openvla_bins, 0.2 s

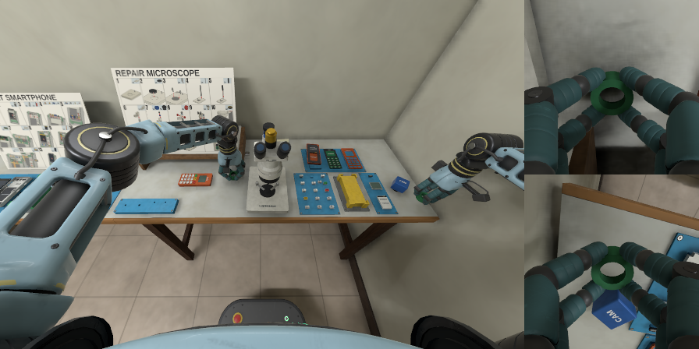R 556 74 594, 0 64 77, -97 20 -17, 9, tips 19 -11 130, 19 14 130, -19 14 130, -19 -14 130. L -116 -1 710, 0 64 77, -100 0 0, 11, tips 19 14 130, 19 -13 130, -19 -14 131, -19 13 130. Base. Head 0 50. Camera 1370, 0 -64 -77

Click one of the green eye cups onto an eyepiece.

128 128 128 128 128 128 0 128 128 128 128 128 128 128 128 128 128 128 128 128 106 102 131 135 137 0 128 128 128 128 128 128 128 129 127 128 127 127 128 128 128 128 128
